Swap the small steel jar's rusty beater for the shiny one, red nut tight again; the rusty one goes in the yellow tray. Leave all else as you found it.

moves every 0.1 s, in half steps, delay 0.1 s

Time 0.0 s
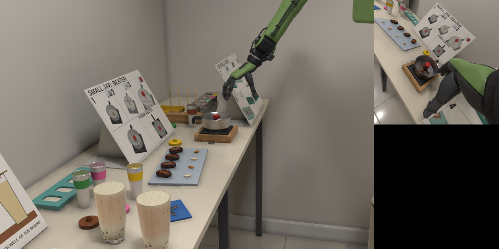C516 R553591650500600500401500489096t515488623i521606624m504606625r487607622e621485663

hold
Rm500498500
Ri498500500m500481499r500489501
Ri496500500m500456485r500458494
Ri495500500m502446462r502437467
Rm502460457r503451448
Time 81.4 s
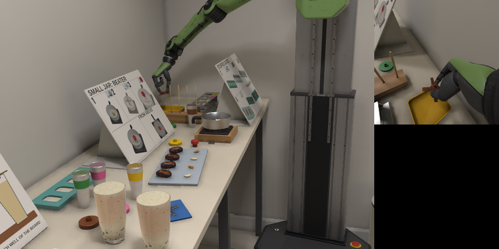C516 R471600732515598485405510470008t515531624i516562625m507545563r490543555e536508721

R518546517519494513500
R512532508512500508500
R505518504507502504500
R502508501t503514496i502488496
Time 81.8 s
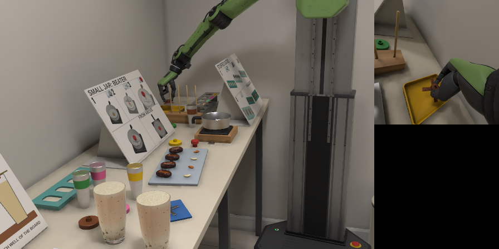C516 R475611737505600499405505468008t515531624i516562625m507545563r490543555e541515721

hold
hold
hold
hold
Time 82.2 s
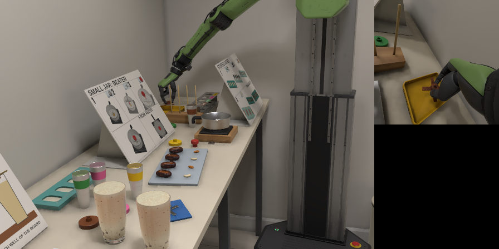C516 R475612737505600500405504468008t516531624i516562625m507545563r490543555e541515720

R502510501500506500500
R504524501501514503500
R504530499501518504500
R504528499501520504500
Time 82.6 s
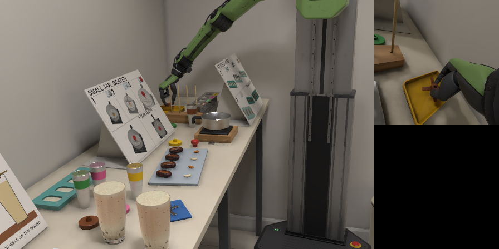C516 R475616738504600500403504474008t516531624i516562625m507545563r490543555e542517720

R502524501501518504500
R502520501501516503500
R502516501501514503500
R501514498501512503500
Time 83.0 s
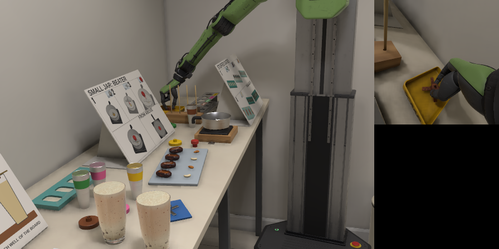C516 R475621738502600500401502487008t516531624i516562625m507545563r490543555e543521718

R500510500501508503500
R501508498499506502500
hold
hold
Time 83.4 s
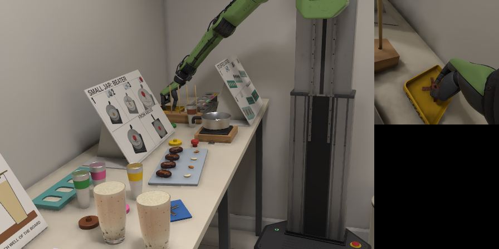C516 R475623738500600500400500493008t516531624i516562625m507545563r490543555e544524717

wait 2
Rt500511497i501491497
R500498500500502500500t500504499i500497499
Rt500499500i500501500
R500498500t500498500i500502500
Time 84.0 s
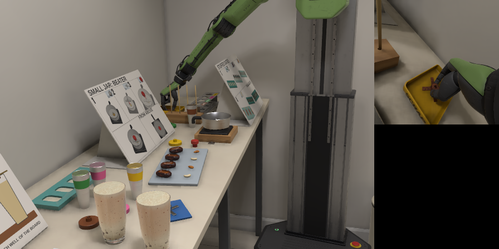C516 R475623738501600499400501493009t516531624i515563625m507545563r490543555e544524717

R500492500500494500500t500496500i500503500
R500482500501486498500t500496500i500504500
R502472501499480496500t500496500i500504500m500499505r500498504
R501464498498474495500m500499506r500497506
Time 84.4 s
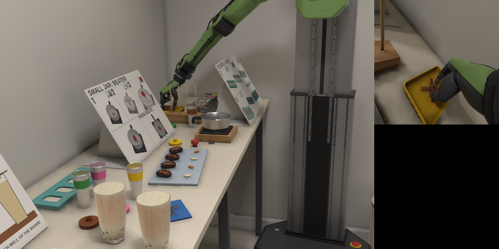C516 R475620738502600500401502487015t516526624i515567625m507545563r490543556e544522718

R496454494498470495500m500500506r500498507
R492446487496468492500m500500506r500499506
R490440473495466490500t499500500m500500502
R488436462494466487500m500500502r500500503
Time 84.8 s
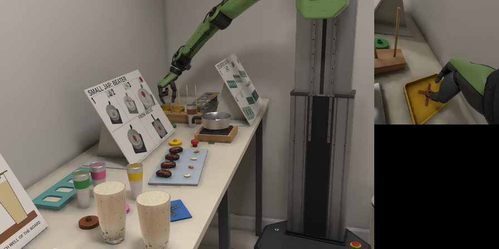C516 R474610736507600499406506465017t516524624i516569625m507544571r490540564e540515721

R484436448493468485500m500500502
R484436437493470483500
R480436428493470483500
R479436421493470483500m500500501
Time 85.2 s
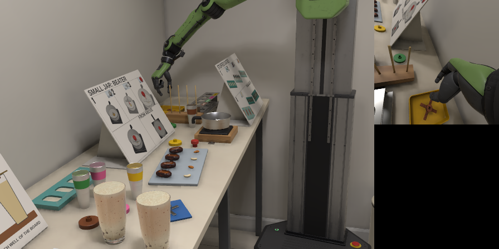C516 R471597724519598497419514444017t515524624i516569625m507544573r490540566e532502720

R478438416493472483500
R479440414493472485500
R484444416491470489500
R491448423490468492500
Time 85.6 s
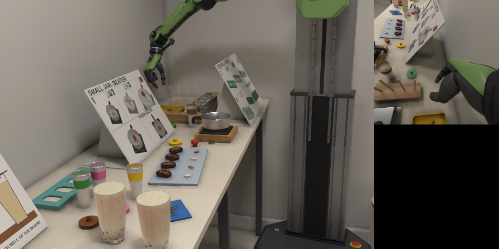C516 R467584706531595498435519427017t515524624i516569625m507544574r490540566e522493712

R501458430489466494500
R509468437489466496500
R518480443491466497500
R526488443491466497500
